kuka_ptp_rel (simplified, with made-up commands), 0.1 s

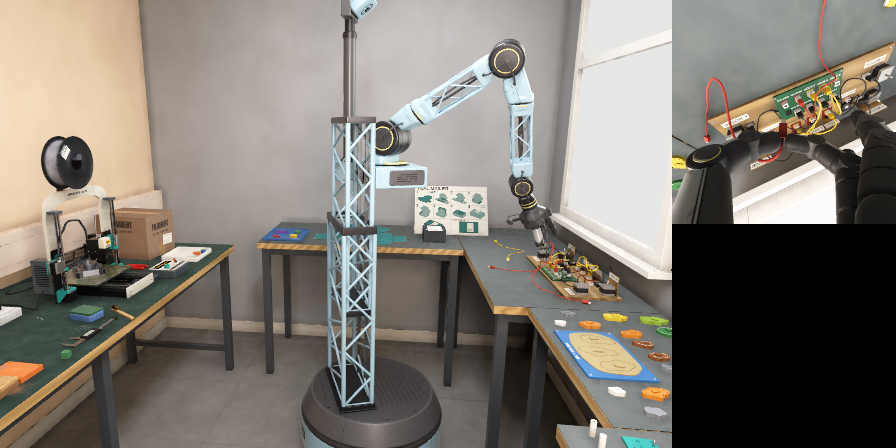R joints 44 53 20 124 -8 -19 -77, 644 -204 169, 49 4 -87, 55 76 35, 3, tips 0 -16 159, 30 95 176, 0 11 161, -30 95 176. Torso joints 738. Base. Camera -506 -1774 635, 19 96 -21, 98 -19 0

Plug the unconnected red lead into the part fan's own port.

PTP_REL {A1 -3.19, A2 0.50, A3 -2.60, A4 -1.47, A5 1.32, A6 -2.75, A7 -1.79}
GRIP(0.0)
SET_torso({t1 -1.9})
